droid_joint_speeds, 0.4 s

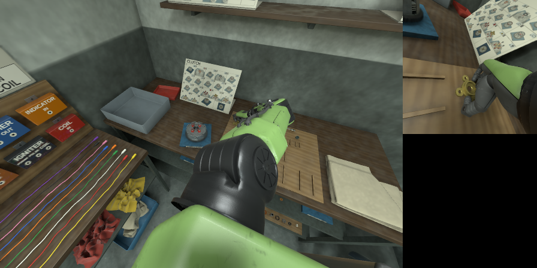R joints -48 65 37 32 91, 99 -745 8, 0 0 -100, 84 -54 0, 28, tips 16 17 107, 16 77 108, 6 43 75, -10 40 66. Torso joints 804. Base. Head -66 52. Camera 80 -69 703, 25 -56 -79, -91 -41 0

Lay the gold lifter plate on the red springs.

[0.00, 0.00, 0.00, 0.00, 0.00, 0.79, -0.001, 0.006, -0.001, 0.002, -0.009, -0.002, 0.000, 0.000, -0.008, 0.000, 0.000, -0.008, 0.000, 0.000, 0.000, 0.000, 0.00, 0.00]
